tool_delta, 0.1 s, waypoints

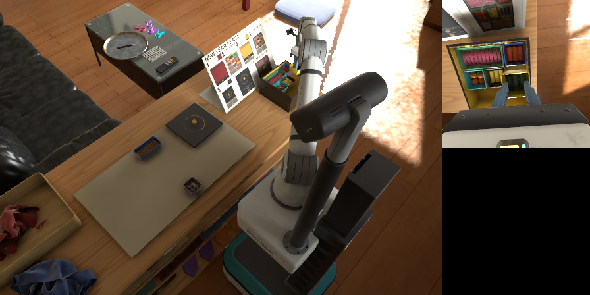R 375 1153 1337, 0 100 1, 71 0 71, 34. Base. Camera 1308, 0 81 59, 100 0 0

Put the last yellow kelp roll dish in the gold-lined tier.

R499502514500500500504 B501500500
